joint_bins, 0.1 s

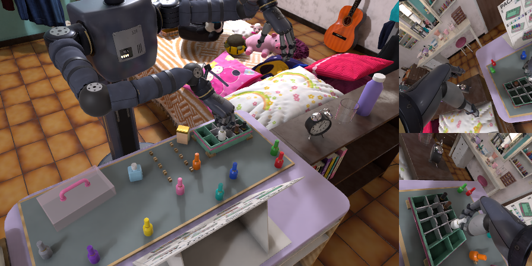R joints 87 13 -92 96 52 -68 63, 546 88 118, 5 1 -100, 88 47 4, 7, tips 15 36 125, 24 57 126, 7 58 125, -10 43 57, -22 41 52. L joints 91 57 -55 102 72 -97 38, 552 302 339, 0 0 -100, -100 0 0, 96, tips 15 12 123, 21 -106 124, 4 -106 125, -13 -107 122, -28 -104 102. Torso joints 680. Base. Camera 1075 -532 831, -53 51 -68, 67 74 3

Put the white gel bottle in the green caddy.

124 128 126 127 123 130 130 0 128 128 128 128 128 128 128 128 128 128 128 128 128 128 128 128 128 128 128 128 128 128 255 128 128 128 128 128 128 128 128 128 128 128 128 128 128 128 128 128 128 128
